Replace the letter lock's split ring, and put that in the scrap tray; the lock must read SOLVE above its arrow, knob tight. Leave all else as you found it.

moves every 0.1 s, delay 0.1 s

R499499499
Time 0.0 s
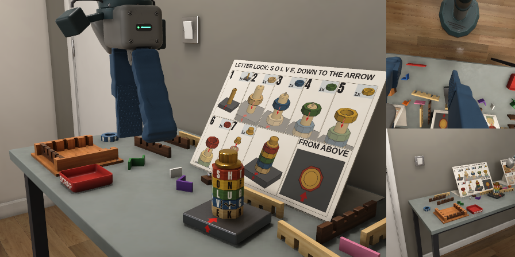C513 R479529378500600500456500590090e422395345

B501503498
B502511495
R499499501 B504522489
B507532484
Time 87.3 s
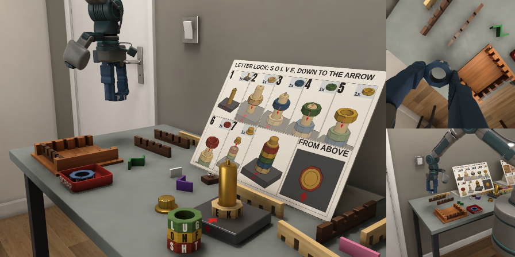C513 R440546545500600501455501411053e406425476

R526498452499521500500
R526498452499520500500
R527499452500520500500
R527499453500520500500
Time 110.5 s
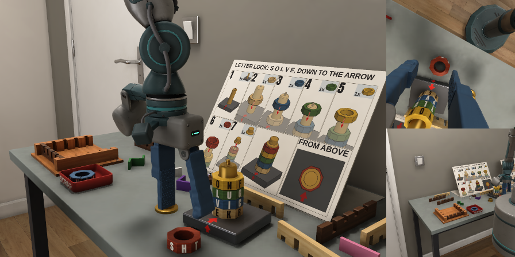C513 R489567406501600500428500569066e447417404

R501524501500500501500
R500529501
R500525500500500500494
R500516499
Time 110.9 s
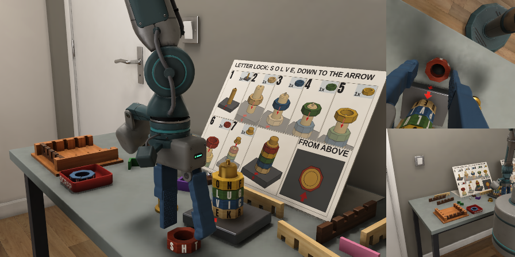C513 R490577406499600500428499569066e452423405

R501507498
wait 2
R499499500
R499499500500500500484
hold
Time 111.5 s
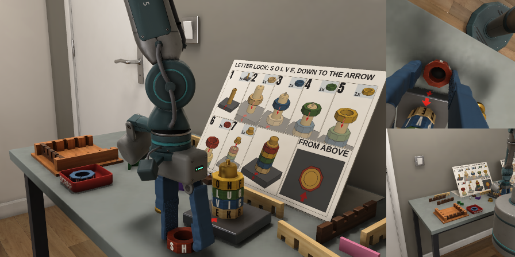C513 R490580406500600500428500569060e455427404

hold
hold
hold
hold
R499494500
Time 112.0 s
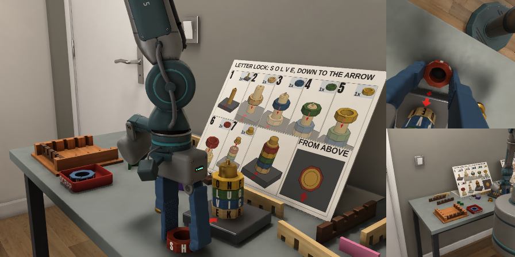C513 R490580406499600500428500569053e455427404

R499486500
R499481500
R499481500
R499486500
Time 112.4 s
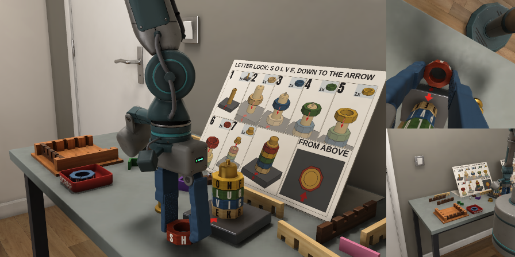C513 R490576405500600500428500569053e452424404

hold
hold
hold
R499488501
